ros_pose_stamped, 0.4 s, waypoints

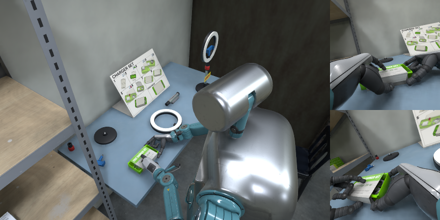R 420 -234 10, 26 89 -39, 96 -28 0, 59, tips 16 -2 125, 15 100 125, 6 45 63. L 407 -164 24, 36 -61 -71, -88 2 -47, 27, tips 16 -23 124, 18 -86 125, 7 -44 64. Base. Camera 71 495 1037, 26 -70 -67, -94 -33 -1
right_pose: {position: {x: 0.4203, y: -0.2338, z: 0.0099}, orientation: {x: -0.665, y: -0.501, z: -0.443, w: 0.332}}
right_gripper: {position: 0.0589}
right_thumb: {thumb_x: 0.0156, thumb_y: -0.0016, thumb_z: 0.1249}
right_index: {index_x: 0.0154, index_y: 0.1000, index_z: 0.1254}
right_middle: {middle_x: 0.0061, middle_y: 0.0447, middle_z: 0.0633}
left_pose: {position: {x: 0.4068, y: -0.1637, z: 0.0236}, orientation: {x: 0.588, y: -0.712, z: 0.378, w: 0.062}}
left_gripper: {position: 0.0269}
left_thumb: {thumb_x: 0.0163, thumb_y: -0.0234, thumb_z: 0.1236}
left_index: {index_x: 0.0178, index_y: -0.0863, index_z: 0.1249}
left_middle: {middle_x: 0.0066, middle_y: -0.0444, middle_z: 0.0640}
base: {forward: 0.0000, left: 0.0000, turn_left: 0.000}

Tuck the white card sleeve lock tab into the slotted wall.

right_pose: {position: {x: 0.4196, y: -0.2327, z: 0.0092}, orientation: {x: -0.663, y: -0.504, z: -0.442, w: 0.334}}
right_gripper: {position: 0.0443}
right_thumb: {thumb_x: 0.0135, thumb_y: 0.0071, thumb_z: 0.1259}
right_index: {index_x: 0.0163, index_y: 0.0854, index_z: 0.1281}
right_middle: {middle_x: 0.0061, middle_y: 0.0447, middle_z: 0.0632}
left_pose: {position: {x: 0.4084, y: -0.1632, z: 0.0126}, orientation: {x: 0.596, y: -0.714, z: 0.361, w: 0.071}}
left_gripper: {position: 0.0127}
left_thumb: {thumb_x: 0.0154, thumb_y: -0.0284, thumb_z: 0.1226}
left_index: {index_x: 0.0158, index_y: -0.0703, index_z: 0.1239}
left_middle: {middle_x: 0.0066, middle_y: -0.0450, middle_z: 0.0624}
